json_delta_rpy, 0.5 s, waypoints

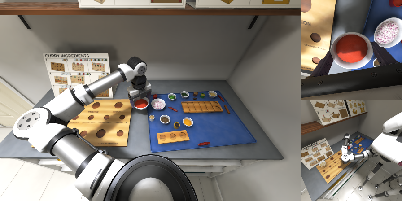R 652 55 116, 0 -1 -100, 50 -87 1, 90. Base. Head 0 48. Camera 249 0 577, 67 0 -74, 0 -100 0

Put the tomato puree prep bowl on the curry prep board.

{"arm": {"position": {"x": 46.4, "y": 189.7, "z": -6.4}, "rotation": {"roll": 0.5, "pitch": 0.1, "yaw": 0.5}, "grip": 0.73}, "base": {"forward": -0.1, "left": 0.0, "turn_left": 0.0}, "head": {"pan": -0.1, "tilt": 0.0}}
